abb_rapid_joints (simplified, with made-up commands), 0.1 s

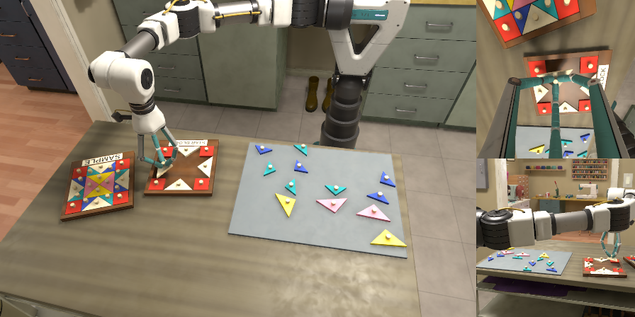R joints 106 67 -97 64 -88 95 21, 584 -533 62, 0 0 -100, -91 41 0, 7, tips 0 -10 199, 8 5 198, -9 5 198. Torso joints 287. Base. Camera 1143 -126 758, -65 -21 -73, -23 97 -7
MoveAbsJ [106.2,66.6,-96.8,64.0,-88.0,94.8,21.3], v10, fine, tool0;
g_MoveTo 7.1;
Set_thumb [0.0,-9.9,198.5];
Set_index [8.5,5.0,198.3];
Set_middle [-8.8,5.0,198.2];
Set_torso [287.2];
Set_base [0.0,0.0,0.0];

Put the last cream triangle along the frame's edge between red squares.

MoveAbsJ [105.8,68.7,-96.8,63.3,-88.3,94.9,23.1], v200, fine, tool0;
g_MoveTo 0.0;
Set_thumb [0.0,-4.8,197.0];
Set_index [0.8,0.3,195.5];
Set_middle [-1.5,1.2,195.5];
